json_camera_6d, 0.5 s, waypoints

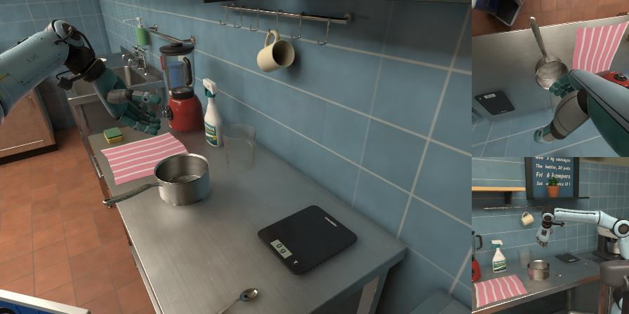R -217 -110 811, 95 30 9, -25 56 79, 96, tips 18 -1 148, 24 113 150, 4 113 149, -15 113 144, -33 114 127. Camera 623, -4 -86 -51
{"arm": {"position": [-0.217, -0.110, 0.811], "rotation": [-0.185, 0.773, -0.607, -0.254, 0.559, 0.790], "gripper": 0.096, "thumb": [0.018, -0.001, 0.148], "index": [0.024, 0.113, 0.150], "middle": [0.004, 0.113, 0.149], "ring": [-0.015, 0.113, 0.144], "little": [-0.033, 0.114, 0.127]}}

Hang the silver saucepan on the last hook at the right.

{"arm": {"position": [-0.296, 0.001, 0.841], "rotation": [-0.679, 0.451, -0.580, -0.548, 0.215, 0.808], "gripper": 0.096, "thumb": [0.018, -0.001, 0.148], "index": [0.024, 0.113, 0.150], "middle": [0.004, 0.113, 0.149], "ring": [-0.015, 0.113, 0.144], "little": [-0.033, 0.113, 0.127]}}
